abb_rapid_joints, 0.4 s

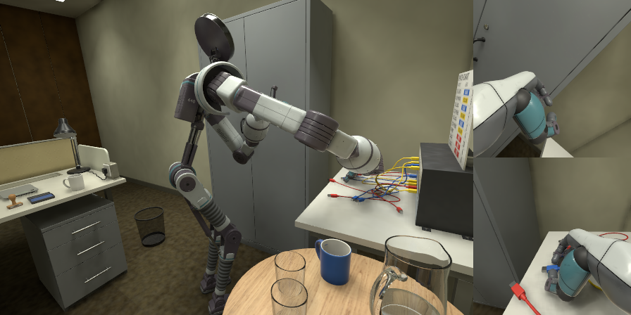R joints 62 64 -67 79 145 -39 -48, 677 -366 786, -13 61 -78, 90 40 17, 5, tips 25 40 133, 27 77 135, 9 54 91. L joints 51 -3 -65 132 -54 -115 120, 533 -140 1159, 85 -40 -33, -42 -91 0, 7, tips 24 -39 133, 27 -78 135, 9 -54 93. Torso joints 492. Base. Camera -336 -1244 1251, 38 89 -24, 91 -40 -7
T_ROB_R: MoveAbsJ [62.2,64.3,-67.4,79.4,144.6,-39.2,-48.1], vmax, fine, tool0;
T_ROB_R: g_MoveTo 5.3;
T_ROB_R: Set_thumb [24.7,39.9,132.7];
T_ROB_R: Set_index [27.4,77.1,135.1];
T_ROB_R: Set_middle [8.9,54.0,90.9];
T_ROB_L: MoveAbsJ [51.0,-3.5,-65.4,131.9,-53.9,-115.2,119.5], vmax, fine, tool0;
T_ROB_L: g_MoveTo 6.9;
T_ROB_L: Set_thumb [23.9,-38.8,133.1];
T_ROB_L: Set_index [26.5,-78.1,135.4];
T_ROB_L: Set_middle [8.9,-54.1,92.6];
Set_torso [491.8];
Set_base [0.0,0.0,0.0];

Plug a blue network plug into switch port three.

T_ROB_R: MoveAbsJ [66.5,58.4,-69.1,67.7,144.1,-56.2,-44.2], vmax, fine, tool0;
T_ROB_R: g_MoveTo 6.2;
T_ROB_R: Set_thumb [24.0,39.7,132.7];
T_ROB_R: Set_index [27.0,77.2,135.2];
T_ROB_R: Set_middle [8.9,54.2,92.1];
T_ROB_L: MoveAbsJ [51.0,-3.5,-65.7,132.0,-54.2,-115.4,119.4], vmax, fine, tool0;
T_ROB_L: g_MoveTo 6.8;
T_ROB_L: Set_thumb [24.0,-38.7,133.1];
T_ROB_L: Set_index [26.6,-78.2,135.4];
T_ROB_L: Set_middle [8.9,-54.0,92.6];
Set_base [-0.1,0.0,0.0];
